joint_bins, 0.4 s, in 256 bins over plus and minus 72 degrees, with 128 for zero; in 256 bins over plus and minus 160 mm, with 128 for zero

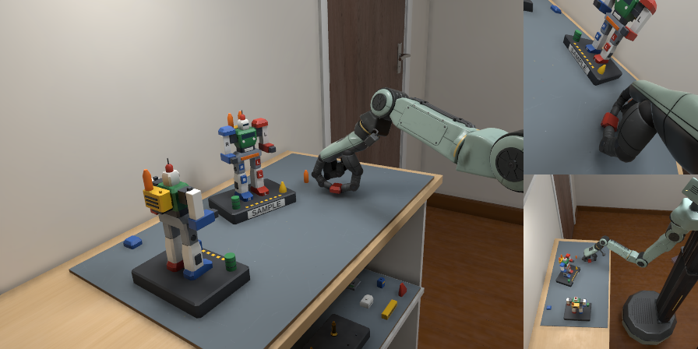R joints 25 16 87 21 -71 -34, 650 -175 21, 2 0 -100, 99 13 2, 13, tips 23 33 129, 24 77 131, 8 53 76, -13 51 67. Torso joints 693. Base. Camera 137 724 476, 61 -71 -36, -78 -62 -8

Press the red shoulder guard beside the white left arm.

116 132 139 131 112 126 0 128 128 128 128 128 128 128 128 128 128 128 128 128 128 128 128
